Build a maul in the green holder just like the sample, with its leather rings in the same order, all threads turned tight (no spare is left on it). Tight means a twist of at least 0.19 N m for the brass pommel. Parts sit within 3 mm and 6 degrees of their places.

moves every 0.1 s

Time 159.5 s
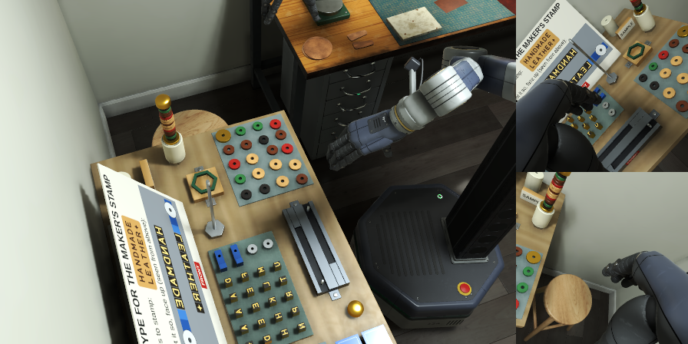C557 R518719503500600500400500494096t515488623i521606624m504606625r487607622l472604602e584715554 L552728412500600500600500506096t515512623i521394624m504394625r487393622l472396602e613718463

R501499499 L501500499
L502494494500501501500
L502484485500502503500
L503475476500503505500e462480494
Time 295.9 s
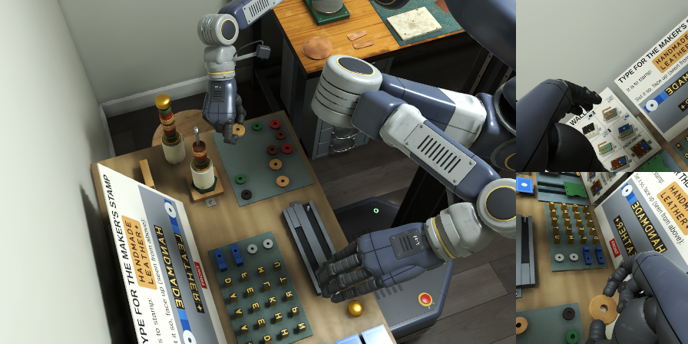C557 R486744437527596494476501403017t517525606i517568608m506545564r490542558l478541552e520706531 L538687330475597495595526519096t515512623i521394624m504394625r487393622l472396602e535657393

R468460491e473475485
R467464491499501501500
R467476491
R468490492500500500500
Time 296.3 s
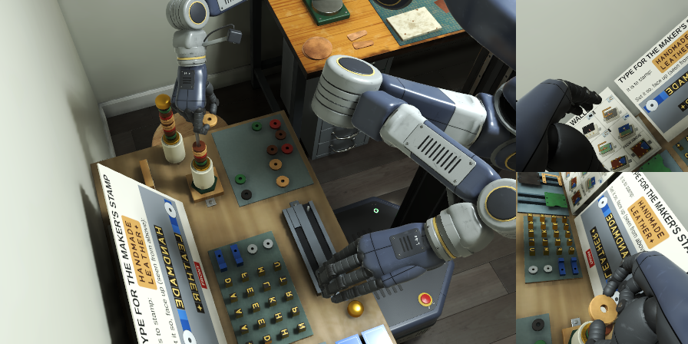C557 R471732433527596493475500403017t517525606i517568608m506545565r490542558l478541553e510697523 L538687330475597495595526519096t515512623i521394624m504394625r487393622l472396602e535657393

R476501494
R486507496t500503499i501494498m500500499l500500499
R495505498i501495499r499501499
Rt500502499
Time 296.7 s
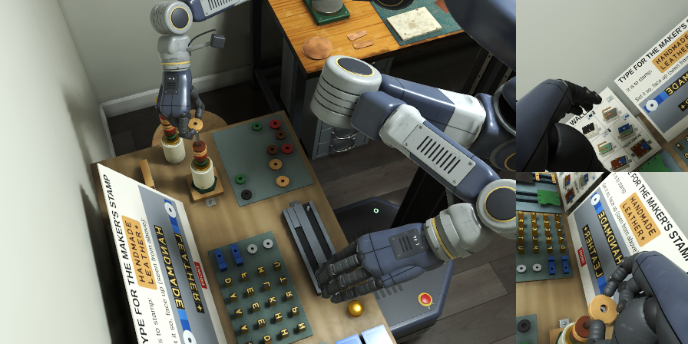C557 R465733431527596493475500403017t517525607i517568608m506545565r490542557l478541552e506697518 L538687330475597495595526519096t515512623i521394624m504394625r487393622l472396602e535657393

hold
Rr500500501
R501500500m500500501l501500501
R501502499
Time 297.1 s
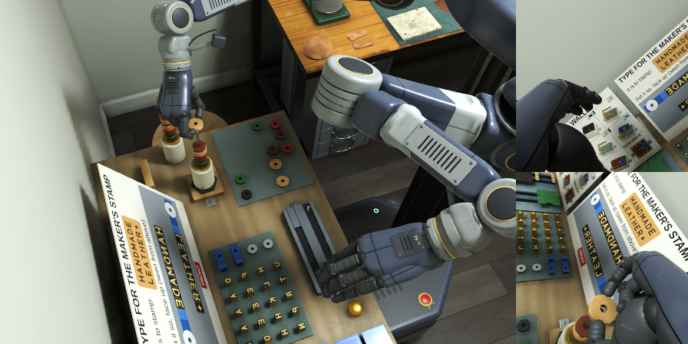C557 R465733431527596493475500403017t517524607i518568608m506545565r490543558l478541552e506697518 L538687330475597495595526519096t515512623i521394624m504394625r487393622l472396602e535657393

R502504499
R502506499
R502508500e500501499
R502512500500500498500e500503498
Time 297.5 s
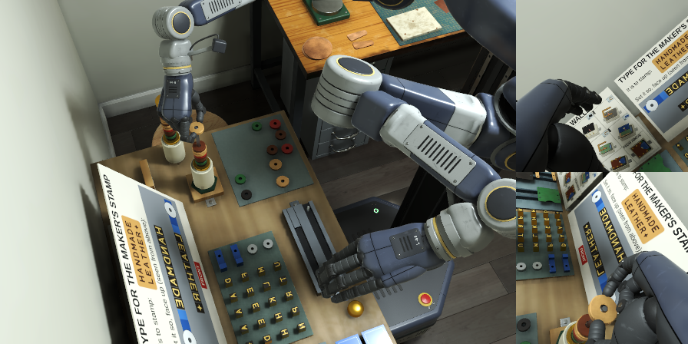C557 R465737431527596493475500403017t517524607i518568608m506545565r490543558l478541553e507698518 L538687330475597495595526519096t515512623i521394624m504394625r487393622l472396602e535657393

R501516500499500496500e500508495
R501522500498500494500e501513492
R501527500498500494500e502514491
R501525500
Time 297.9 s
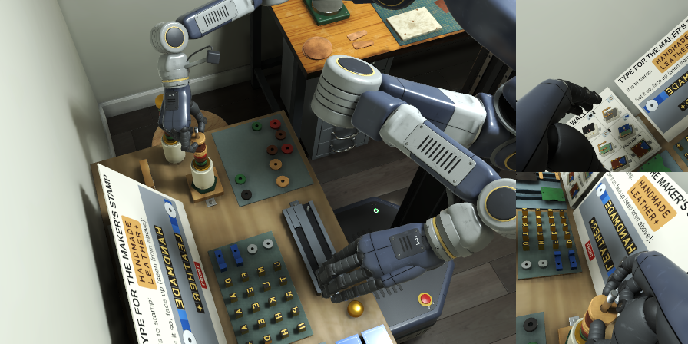C557 R465747431535593491475500403017t517524607i518568608m506545565r490543558l478541553e507702515 L538687330475597495595526519096t515512623i521394624m504394625r487393622l472396602e535657393

R501519500500500499500i500497498
R501510500t500501500i500499500
Rt500499500i500501500
Rt500497500i500502500
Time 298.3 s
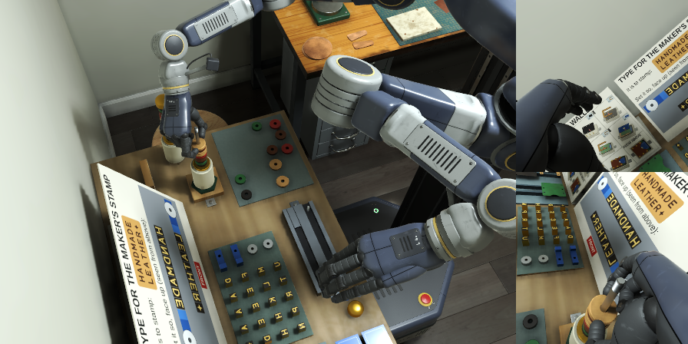C557 R465751431536593491475500403018t517524607i517569608m506545565r490543558l478541553e508705514 L538687330475597495595526519096t515512623i521394624m504394625r487393622l472396602e535657393

Rt500496501i500503500
Rt500495501i500504500
Rt499497500i499505500m500499504r500498503l500498502
Rm500499505r500498504l500498503
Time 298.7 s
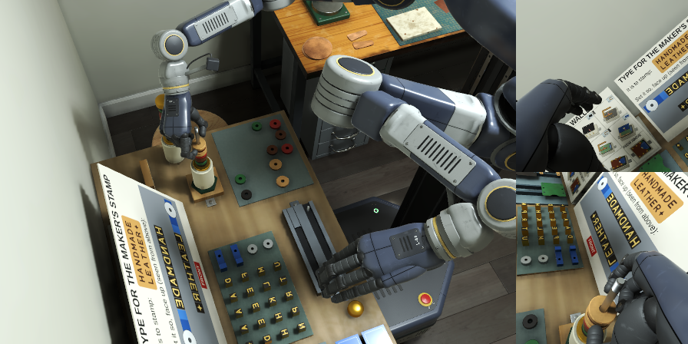C557 R465751431535593491475500403025t517519607i517574608m506544568r490541560l478540554e508705514 L538687330475597495595526519096t515512623i521394624m504394625r487393622l472396602e535657393

Rm500499507r500500502l500499502
Ri500500499r500500502l500500502
Rm500500503r500500502
Rl501500502
Rm500500501r500500502
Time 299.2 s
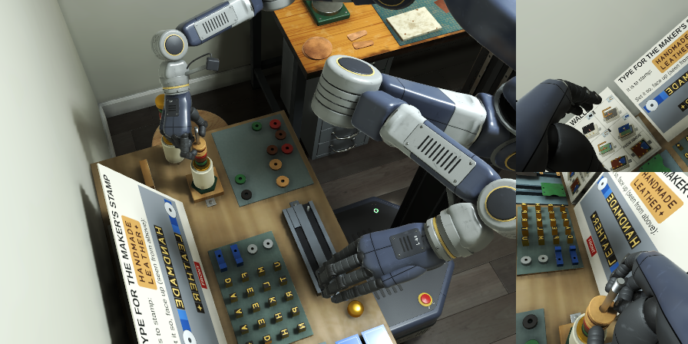C557 R465751431535593491475500403025t516519607i517575607m506543574r490541564l479540557e508705514 L538687330475597495595526519096t515512623i521394624m504394625r487393622l472396602e535657393

Rr500500502l500500502
Rr500500502l500500502
R501498500
R499490501r500499501
R497479502
R502465501500500501500e495483505
